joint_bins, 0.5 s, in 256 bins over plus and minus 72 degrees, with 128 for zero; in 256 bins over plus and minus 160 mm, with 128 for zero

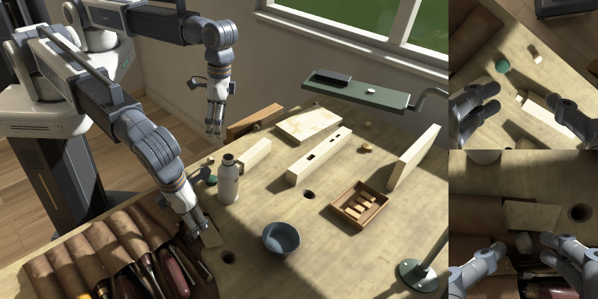R joints 44 88 134 12 -87 5, 488 -524 69, 17 13 -98, 65 -76 1, 37, tips 0 -28 146, 12 26 147, -12 26 147. L joints -40 97 218 6 -93 -58, 531 -267 155, -2 -12 -99, 15 98 -12, 50, tips 0 34 146, 12 -33 147, -12 -33 147. Torso joints 715. Camera 599 -995 680, -5 77 -64, 100 7 0

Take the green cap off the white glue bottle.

128 128 128 128 128 128 75 128 128 128 128 128 128 128 128 128 119 120 148 120 131 101 101 128 128 128 128 128 128 128 128 128 128
